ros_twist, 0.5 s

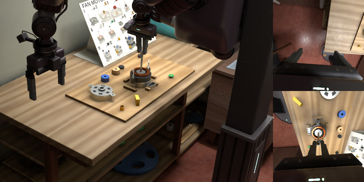R 436 -200 167, 0 -13 -99, 100 3 0, 15. L 401 369 251, 0 0 -100, 0 -100 0, 110. Base. Camera -479 1218 953, 47 -72 -50, -82 -57 6

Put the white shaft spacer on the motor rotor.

right_twist: {linear: {x: 0.001, y: 0.000, z: -0.045}, angular: {x: 0.00, y: 0.00, z: 0.00}}
right_gripper: {position: 0.012}
left_twist: {linear: {x: 0.000, y: 0.000, z: 0.000}, angular: {x: 0.00, y: 0.00, z: 0.00}}
left_gripper: {position: 0.110}
cmd_vel: {linear: {x: 0.000, y: 0.000}, angular: {z: 0.000}}
